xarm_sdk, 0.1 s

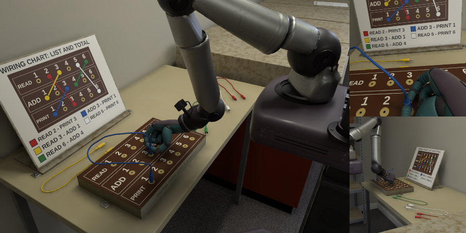R 434 179 56, 19 65 -74, 96 -28 0, 1, tips 19 35 106, 18 57 108, 7 45 63, -10 42 56, -22 41 51. Base. Camera 4 734 612, 44 -73 -52, -85 -52 0
arm.set_servo_cartesian([433.7, 179.4, 56.5, 179.7, -42.3, 74.2])
arm.set_gripper_position(13)
arm.move_thumb(18.8, 34.5, 106.0)
arm.move_index(18.5, 57.0, 107.5)
arm.move_middle(6.6, 44.9, 62.5)
arm.move_ring(-10.0, 42.1, 56.1)
arm.move_little(-21.7, 41.4, 51.2)
base.move(0.0, 0.0, 0.0)

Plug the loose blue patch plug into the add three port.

arm.set_servo_cartesian([431.5, 179.3, 51.5, 180.1, -42.2, 73.9])
arm.set_gripper_position(0)
arm.move_thumb(20.1, 49.4, 97.3)
arm.move_index(21.9, 42.0, 98.4)
arm.move_middle(6.6, 45.0, 62.4)
arm.move_ring(-10.4, 41.7, 56.6)
arm.move_little(-21.1, 41.0, 51.5)
base.move(0.0, -0.1, 0.0)
